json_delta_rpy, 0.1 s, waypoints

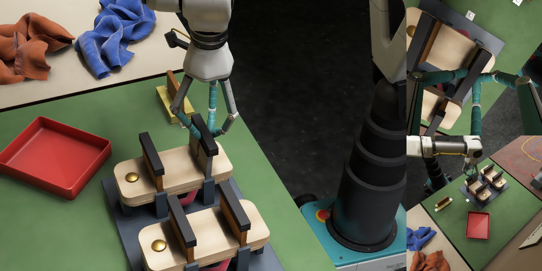R 484 127 154, 0 0 -100, -99 -12 0, 9, tips 0 -17 199, 3 7 196, -4 7 196. Camera 698 919 922, -18 -70 -69, -97 25 1

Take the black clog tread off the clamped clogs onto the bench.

{"arm": {"position": {"x": -2.7, "y": -0.6, "z": 16.6}, "rotation": {"roll": -0.3, "pitch": -0.2, "yaw": -0.6}, "grip": 0.29, "thumb": {"thumb_x": 0.0, "thumb_y": 40.9, "thumb_z": -18.7}, "index": {"index_x": -34.2, "index_y": -25.6, "index_z": -24.5}, "middle": {"middle_x": 35.8, "middle_y": -25.5, "middle_z": -24.6}}}
